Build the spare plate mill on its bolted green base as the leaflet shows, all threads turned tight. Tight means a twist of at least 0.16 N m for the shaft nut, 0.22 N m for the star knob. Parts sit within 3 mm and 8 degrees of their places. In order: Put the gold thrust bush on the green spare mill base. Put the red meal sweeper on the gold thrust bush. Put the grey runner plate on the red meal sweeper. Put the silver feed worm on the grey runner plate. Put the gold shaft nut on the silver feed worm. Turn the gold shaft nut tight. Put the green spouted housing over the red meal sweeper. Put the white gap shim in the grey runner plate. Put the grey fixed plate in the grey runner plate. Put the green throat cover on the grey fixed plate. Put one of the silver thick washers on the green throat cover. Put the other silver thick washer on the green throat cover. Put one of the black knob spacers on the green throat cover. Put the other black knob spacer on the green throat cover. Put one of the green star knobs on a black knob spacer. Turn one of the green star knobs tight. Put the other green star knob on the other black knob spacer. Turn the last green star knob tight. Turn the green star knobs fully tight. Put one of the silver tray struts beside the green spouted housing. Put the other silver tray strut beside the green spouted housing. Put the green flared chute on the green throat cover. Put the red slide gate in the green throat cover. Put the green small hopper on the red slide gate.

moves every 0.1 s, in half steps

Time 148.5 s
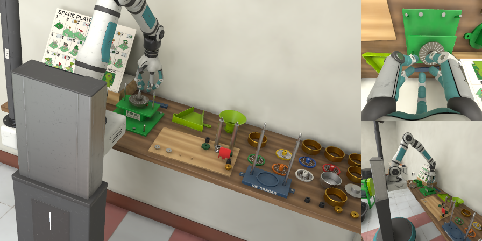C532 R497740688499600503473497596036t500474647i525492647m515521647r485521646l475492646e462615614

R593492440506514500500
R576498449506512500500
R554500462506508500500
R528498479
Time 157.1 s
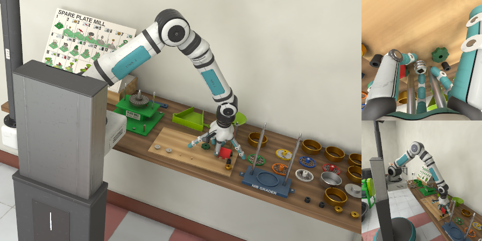C532 R574776638502597525515475596042t500471647i612464629m517523647r483523647l387463629e510638602

Rt500505500m497496500r503496500
Rt500505500m497495500r503496500
Rt500505500m497495500r503496500
Rt500505500m496495500r503496500
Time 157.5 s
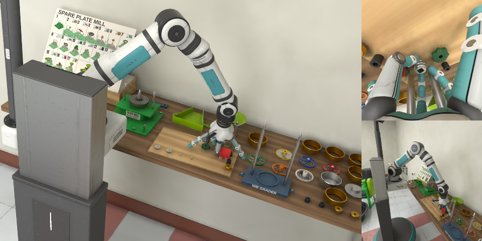C532 R574776638502597525515475596030t500477647i612464629m514518647r486519647l387463629e510638602

Rt500505500m496495500r504495500
Rt500499500m496495500r501499500
Rt500499500m496495500r500499499
Rt500504498m498498498r503495497
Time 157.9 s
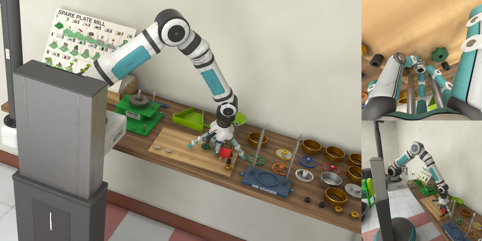C532 R574776638502597525515475596026t500477647i612464629m510514648r487518647l387463629e510638602

Rt500510496i496501503m497496496r505493496l504501504
Rt500511495i494502505m497496496r506492496l506502505
Rt500510496i494502505l506502505
Rt500509496i494502505m497495497l506502505
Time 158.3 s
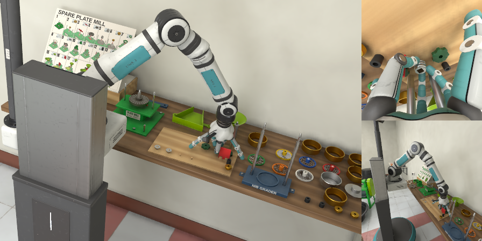C532 R574776638502597525515475596024t500479647i607465634m510514646r488518647l393465634e510638602

Ri494502505r504492496l506502505
Ri494502504l506502505
R498494499i494502504l506502504
R498474499i494502504l506502504
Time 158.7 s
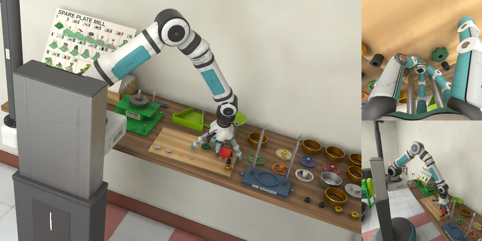C532 R574775638502597525515475596024t500479647i600468639m510514646r487518647l400468640e510638602

R498448499i493502504l505502503
R498426499i493502504l505502503
R496412499t500510495i493502504m497495497r504491496l504501503
R496408499t500511495i495502503m496494497r505490496l504501502
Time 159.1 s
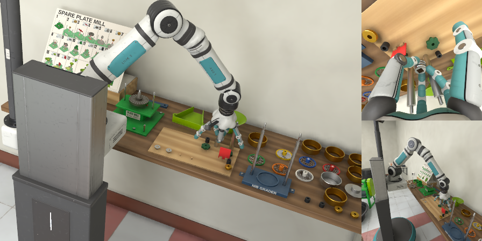C532 R574759639502597525515475596024t500479647i592470643m510514646r487518647l405469643e503631600

R496408499t500512494i496501502m496493496r506489495l502501501
R492406503500502500500l499500499
R481410510l501500500
R462434523
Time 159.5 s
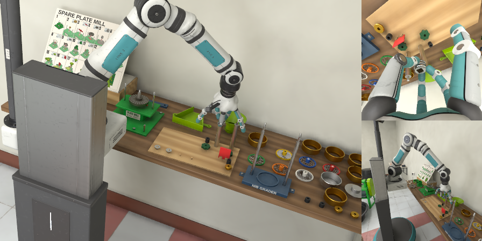C532 R572741640503597525516475596023t500479647i589471645m510514646r487517647l407470643e493622598

R444460534500502500500
R424482545r505489495l503501501
R412492551500504500500
R405496555499504502500
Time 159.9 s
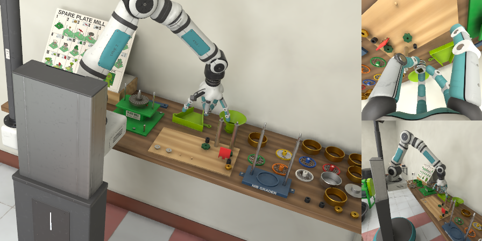C532 R556737650503597524519476595023t500479647i589471645m510514646r487517647l410471645e482616599

R405494558499504502500
R406496557
R406496554500504500500
R405496555
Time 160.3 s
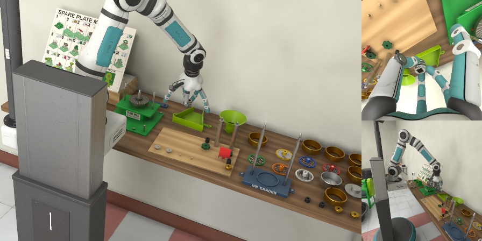C532 R536737663504597523522477595023t500479647i589471645m510514646r487517647l411471645e471613600

R406494557500504500500
R408496555
R406496554500504503500t500513493m497494497
R406496557500504503500
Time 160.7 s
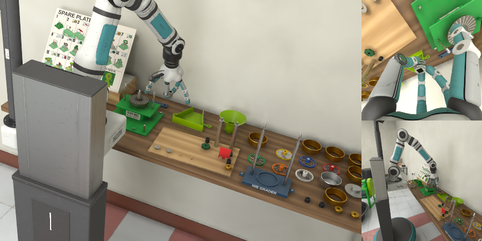C532 R516736675505597522524477594023t500479647i589471645m510514646r487517647l411471645e463611601

R406494557
R408496555500504500500
R408500555
R409506554500504503500
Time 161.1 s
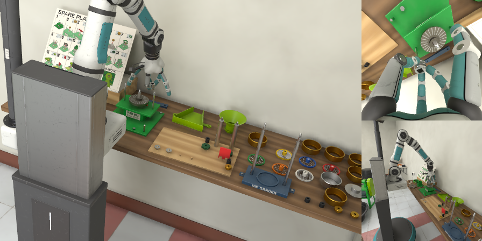C532 R496736688506597522526478594023t500480647i589471645m510514646r487517647l411471645e458611603

R419514549500504503500
R443522533
R470526516
R490516505
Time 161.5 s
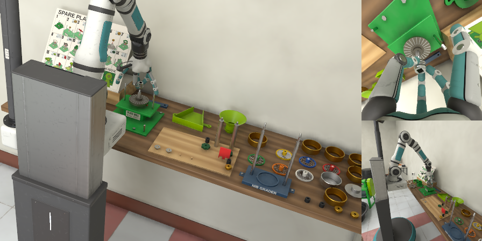C532 R485741695505598521528478593023t500480647i589471645m510514646r487517647l411471645e456612609

R498504499
Rt499512494m496495497r506489494
hold
hold
hold
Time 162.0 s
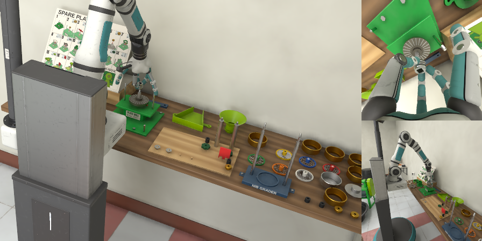C532 R485742695505598522528478593023t500480647i589471645m510514646r487517647l411471645e456612610

R503498497
R505498497
hold
hold
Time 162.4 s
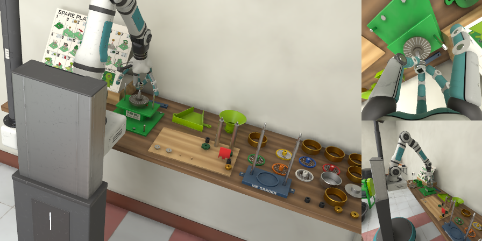C532 R486742695505598522528478593023t500480647i589471645m510514646r487517647l411471645e457613610

R500498497
hold
R500502497498498496500
R498506499495494490500
R496512499494494489500t499512494m497496498r506488494
R497514497
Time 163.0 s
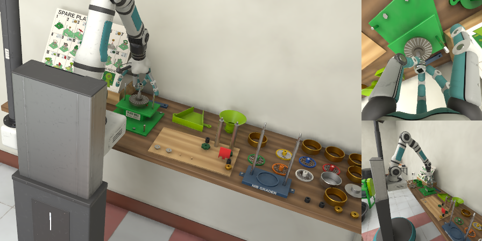C532 R485743695509598519524480595023t500480647i589471645m510514646r487517647l411471645e456613612

R500516497498498499500
R501516496
R501512498
R503506500t499513494
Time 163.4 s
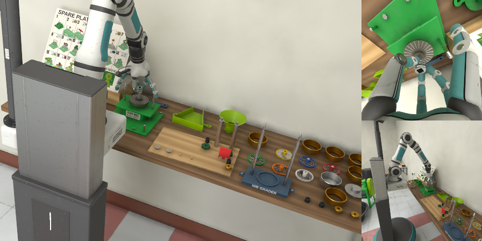C532 R485747695510598518523480595023t500480647i589471645m510514646r487517647l411471645e457614614

R503504500
R503506497
R500504497
hold
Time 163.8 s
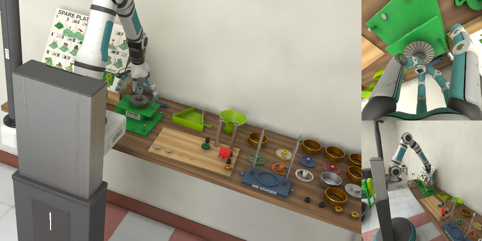C532 R485748695510598518523480595023t500480647i589471645m510514646r487517647l411471645e457615615

R500498497
hold
hold
R501510498
R501522498
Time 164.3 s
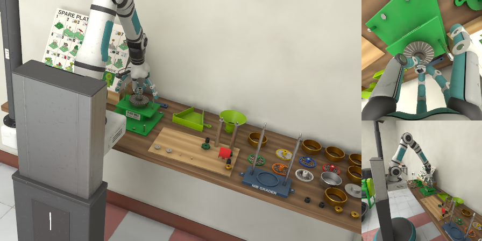C532 R485749695510598518523480595023t500480647i589471645m510514646r487517647l411471645e457615616

R500524497
R501516496t499510495m498497498r505491495
Rt500503499m499499500r502497499
R500500497t500499500m501500500r499500500
